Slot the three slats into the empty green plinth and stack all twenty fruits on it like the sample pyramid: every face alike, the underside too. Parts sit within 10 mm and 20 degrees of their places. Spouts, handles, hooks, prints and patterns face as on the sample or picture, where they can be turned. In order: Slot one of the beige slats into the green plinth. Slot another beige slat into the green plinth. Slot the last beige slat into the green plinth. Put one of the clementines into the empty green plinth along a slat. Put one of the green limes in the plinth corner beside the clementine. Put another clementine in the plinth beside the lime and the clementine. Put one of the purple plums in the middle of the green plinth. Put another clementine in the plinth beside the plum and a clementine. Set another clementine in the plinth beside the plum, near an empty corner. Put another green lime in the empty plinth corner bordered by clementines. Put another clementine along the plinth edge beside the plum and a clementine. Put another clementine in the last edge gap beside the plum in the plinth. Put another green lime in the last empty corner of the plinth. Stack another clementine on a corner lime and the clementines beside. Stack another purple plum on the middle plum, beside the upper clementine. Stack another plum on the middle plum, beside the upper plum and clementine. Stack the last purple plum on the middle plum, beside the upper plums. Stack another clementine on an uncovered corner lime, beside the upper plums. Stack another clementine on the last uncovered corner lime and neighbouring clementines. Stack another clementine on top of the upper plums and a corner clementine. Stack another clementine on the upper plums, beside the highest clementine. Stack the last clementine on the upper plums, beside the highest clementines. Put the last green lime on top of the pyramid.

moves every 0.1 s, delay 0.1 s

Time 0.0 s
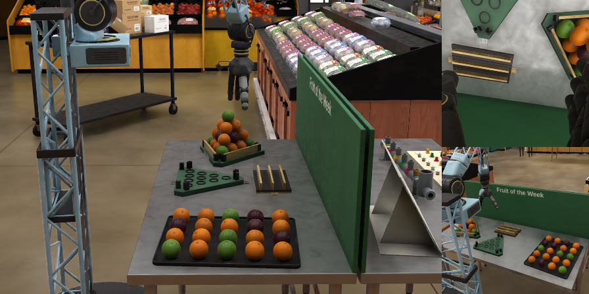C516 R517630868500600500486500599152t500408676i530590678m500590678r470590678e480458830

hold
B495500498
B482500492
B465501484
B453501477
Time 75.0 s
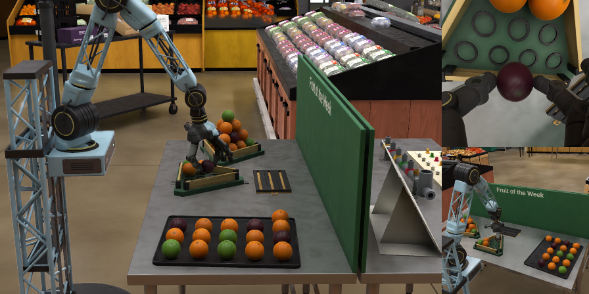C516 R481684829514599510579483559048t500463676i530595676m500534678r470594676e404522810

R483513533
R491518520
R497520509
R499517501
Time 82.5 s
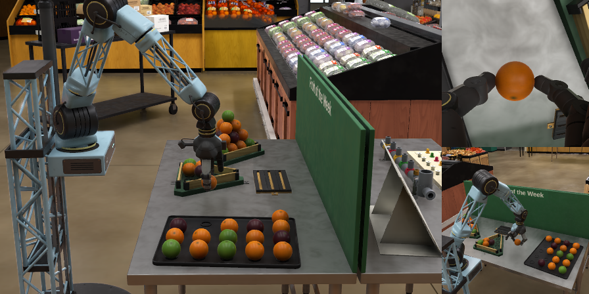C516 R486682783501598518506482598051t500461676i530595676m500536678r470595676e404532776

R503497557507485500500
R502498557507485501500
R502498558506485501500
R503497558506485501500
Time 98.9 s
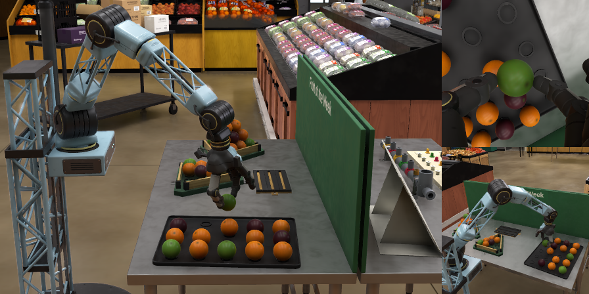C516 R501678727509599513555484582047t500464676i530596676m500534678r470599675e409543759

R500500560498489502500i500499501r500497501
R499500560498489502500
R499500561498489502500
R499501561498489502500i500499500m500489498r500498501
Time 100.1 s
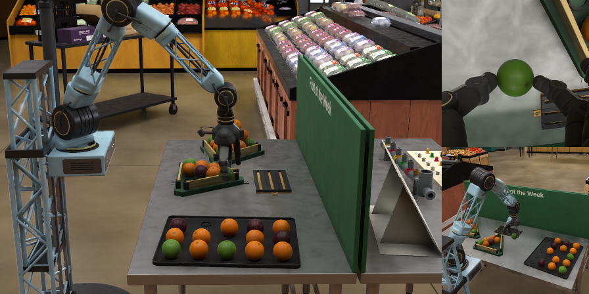C516 R501679796500600504514496599047t500464676i530594676m500534678r470595676e415532789

R499500561498490500500
R499501560498491500500
R499502558499493500500
R499505554
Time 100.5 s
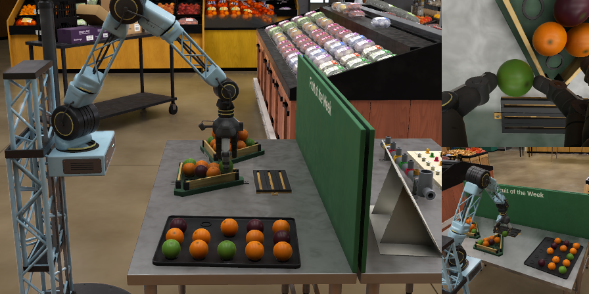C516 R501679823500600500499500600047t500464676i530594676m500534678r470595676e419531802

R499510545500498500500
R500514535
R500518521
R499520509
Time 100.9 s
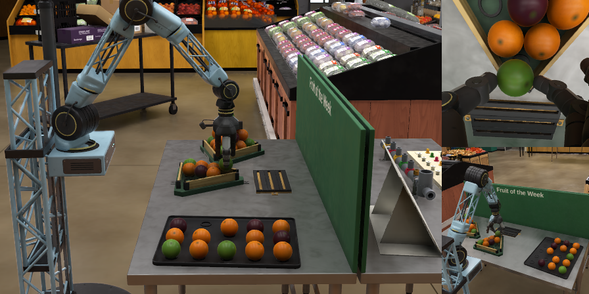C516 R502684838499600499498501600047t500464676i530594676m500534678r470595676e426533808

R499517501
R500511499
hold
hold
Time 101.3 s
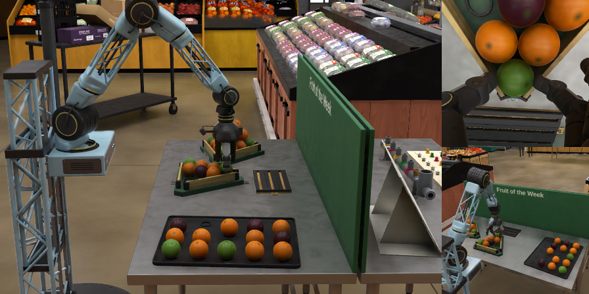C516 R501689838499600500498500600047t500464676i530594676m500534678r470595676e429535808

hold
hold
Rt500504499m500494499
R500499500t500501500m500499500
Rt500499500m500501500
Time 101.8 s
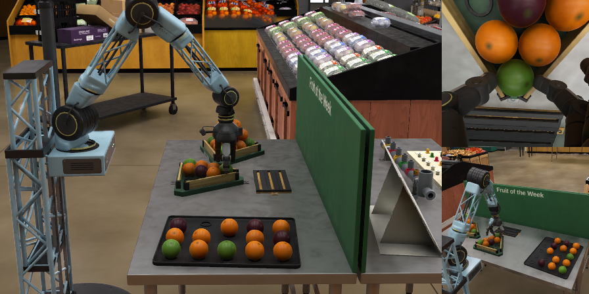C516 R501689838500600500498500600048t500464676i530594676m500535678r470595676e429535807

R500498500t500499500
R500495500t500499500m500501500
R500491499t500498500
R500484495t500495500i500502499m500504500r500502499
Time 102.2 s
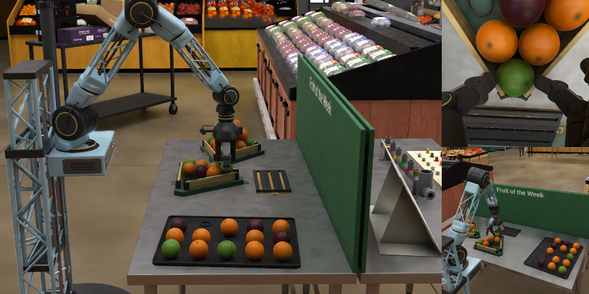C516 R501687838500600500498500600051t500462676i530594676m500536678r470595676e428534807

R500480489t500491500i500515492m500508500r500515492
R501481474500501500500i500520489r500520488
R501487460500503500500i500520488r500520487
R502493449500506500500i500516489r500516489
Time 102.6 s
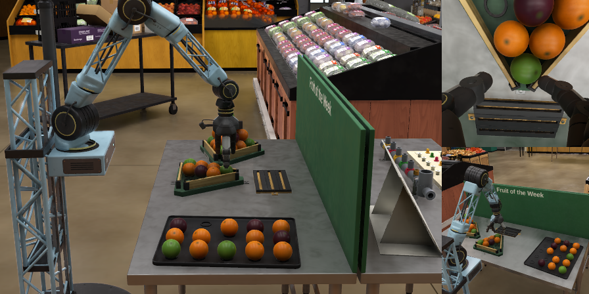C516 R502681829500600500499500600066t500454676i530613667m500544678r470612666e421531804

R501497445500510500500i500511491r500511492e491499478
R502500443500513500500i500507494r500507494
R502502442500515501500
R502502442500516500500i500502498r500501499
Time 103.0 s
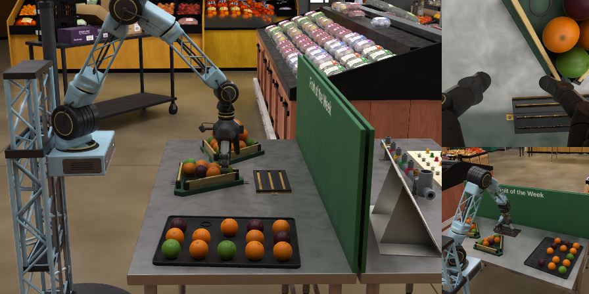C516 R502680806499600501516500599067t500454676i530623658m500544678r470621660e418531796

R502501443499516500500r500505496
R501501442499516500500r500505496
R502502443499516500500r500503497
R502502442500515500500
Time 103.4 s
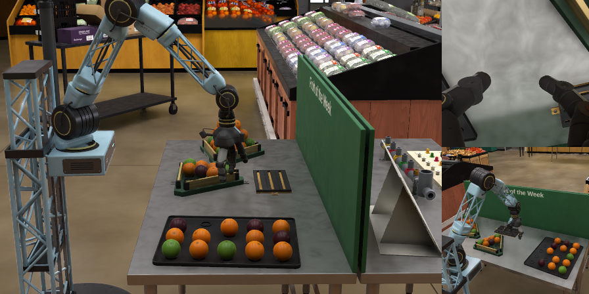C516 R502681783499600500537500593067t500454676i530624657m500544678r470624657e417533789

R501502442500515500500r500501499
R501501443499516500500r500503497
R501502443499516500500
R502502443499515500500r500503497
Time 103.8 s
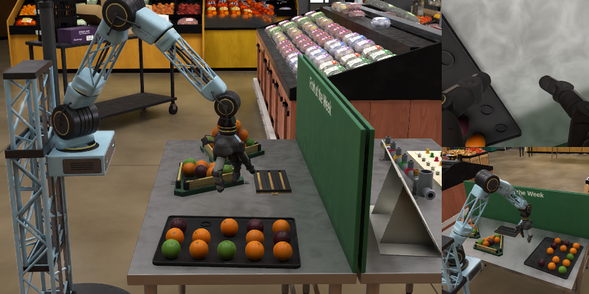C516 R502681763499600500555500584067t500454676i530624657m500544678r470623659e417535783

R502502442500515500500
R502501443499516500500
R501502444499515500500
R501502445499513500500
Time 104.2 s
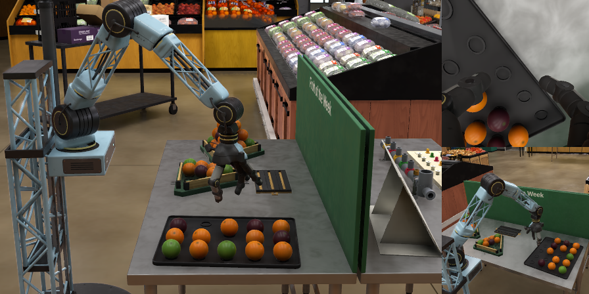C516 R503682737499600500573500568067t500454676i530624657m500544678r470622659e419541773

R501502448500511499500
R501502455500507499500
R501503462499504500500
R501504470
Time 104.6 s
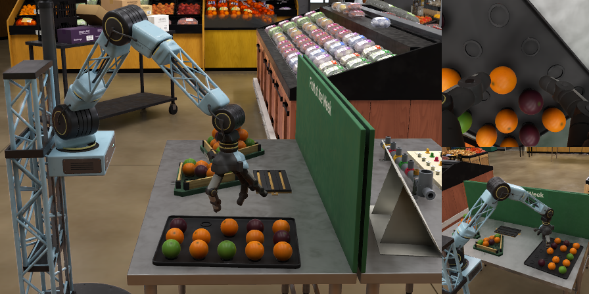C516 R503683718499600501580500559067t500454676i530624657m500544678r470622659e421547764

R501504477
R500505487
R500506495
hold
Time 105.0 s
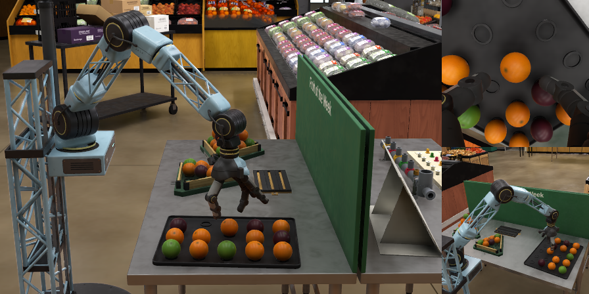C516 R503686712499600500581500559067t500454676i530624657m500544678r470622659e422550761

hold
hold
hold
R500513500t500502500m500498500r500502498
R500525500t500505500m500495500
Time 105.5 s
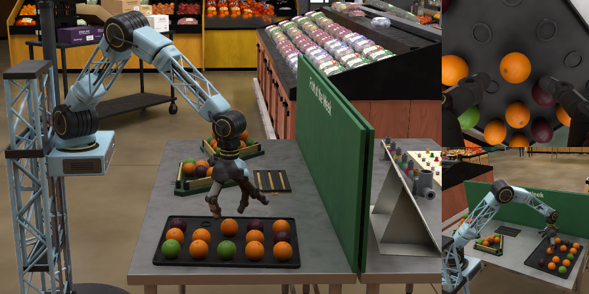C516 R503687712499600500581501559067t500454676i530624657m500544678r470622659e422550761

R500530500
R500523500t500505500m500495500
R499514500t500505500m500495500
R499509500t500505500m500495500
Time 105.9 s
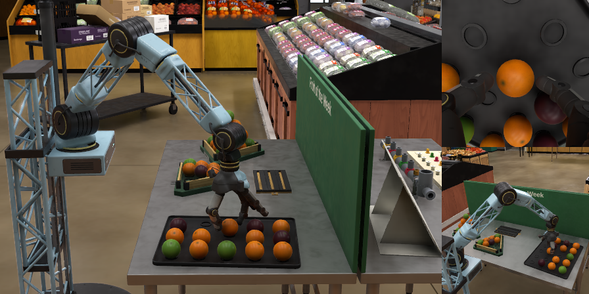C516 R503697712499600500581501559056t500459676i530624657m500538678r470621660e426555758

Rt500505500m500495500
Rt500501500m500499500
Rt500502500i500498502m500494499r500502498
Rt500505499i500493506m500489498r500498501
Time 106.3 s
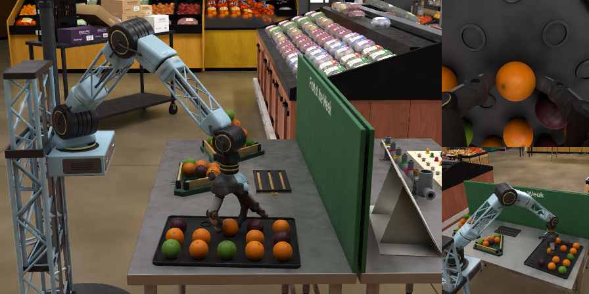C516 R503698712499600500581501559053t500461676i530624657m500537678r470621660e426555758

Ri500493506r500494505
R500500500t500506499i500492506r500493506
R500496500i500492506m500490498r500494504
R500490501i500492506r500495504
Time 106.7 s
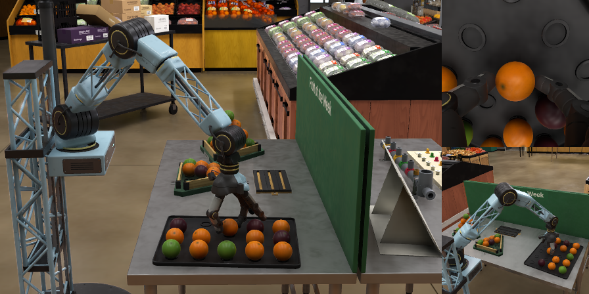C516 R503697712499600500581501559051t500461676i530615664m500536678r470612667e426555758

R499480505i500492505r500495503
R497474512i500492505r500494504
R493474528500502499500i500492505e484477517
R489479543500505498500i500492505r500495503
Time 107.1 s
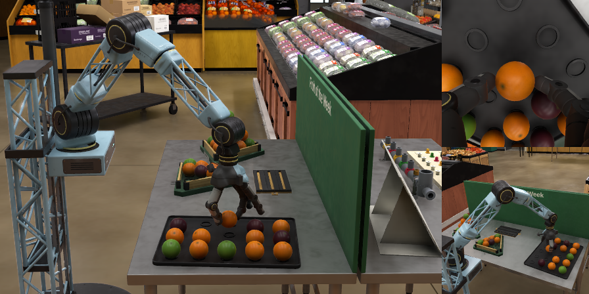C516 R502690715499600500581500559051t500461676i530607670m500536678r470607671e424551761

R486486554500509496500i500492504r500498501
R485491557500512494500
R485496558501514493500i500496502r500498501
R484497558500515493500i500496502
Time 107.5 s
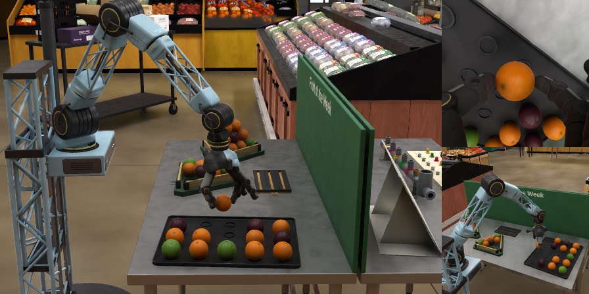C516 R496685739507600499589494545051t500461676i530598675m500536678r470603673e415537776

R484498559500516493500
R484497559499516492500
R485497557499515493500i500499500r500498501
R486498554498514493500e485484535
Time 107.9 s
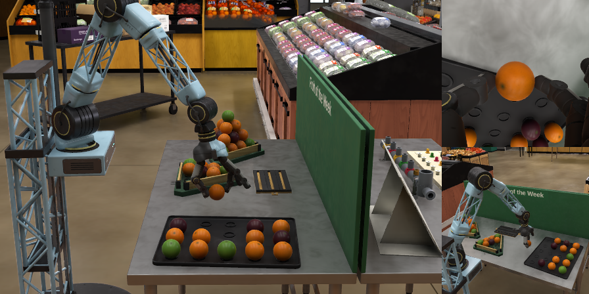C516 R491684763517598494596485525051t500461676i530594677m500536678r470602674e409527793

R488499549498513494500e486487528
R488498544499511495500e488490527
R489498541499510496500e491492529
R491499537498509497500e493494528
